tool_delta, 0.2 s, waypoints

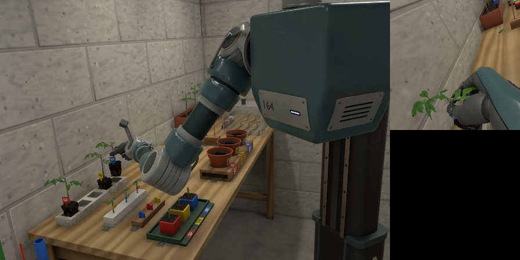R -343 408 1182, -86 40 31, 34 0 94, 0, tips 15 41 124, 17 55 126, 6 44 70, -10 40 62, -21 40 56. Base. Camera 549, -2 27 96, 100 6 0

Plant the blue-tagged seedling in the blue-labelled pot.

R529490465500502500500t501510497i501491496m500500498r500500497l500500499 B500500500
